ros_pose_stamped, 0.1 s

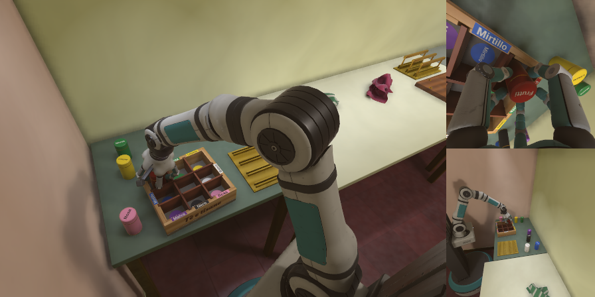R 636 48 97, 33 3 -94, 81 -52 27, 57, tips 0 -36 147, 34 -11 147, 22 30 146, -21 29 147, -34 -11 146. Base. Camera 87 282 786, 49 -50 -71, -70 -71 1
pose: {position: {x: 0.6359, y: 0.0480, z: 0.0974}, orientation: {x: 0.860, y: 0.483, z: 0.153, w: 0.070}}
gripper: {position: 0.0568}
thumb: {thumb_x: 0.0000, thumb_y: -0.0360, thumb_z: 0.1466}
index: {index_x: 0.0336, index_y: -0.0113, index_z: 0.1466}
middle: {middle_x: 0.0220, middle_y: 0.0302, middle_z: 0.1464}
ring: {ring_x: -0.0215, ring_y: 0.0287, ring_z: 0.1467}
little: {little_x: -0.0338, little_y: -0.0110, little_z: 0.1462}
base: {forward: 0.0000, left: 0.0000, turn_left: 0.000}

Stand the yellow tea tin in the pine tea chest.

pose: {position: {x: 0.6360, y: 0.0481, z: 0.0979}, orientation: {x: 0.860, y: 0.483, z: 0.153, w: 0.070}}
gripper: {position: 0.0608}
thumb: {thumb_x: 0.0000, thumb_y: -0.0377, thumb_z: 0.1465}
index: {index_x: 0.0360, index_y: -0.0122, index_z: 0.1465}
middle: {middle_x: 0.0238, middle_y: 0.0324, middle_z: 0.1464}
ring: {ring_x: -0.0224, ring_y: 0.0306, ring_z: 0.1467}
little: {little_x: -0.0359, little_y: -0.0120, little_z: 0.1462}
base: {forward: -0.0001, left: 0.0002, turn_left: 0.000}
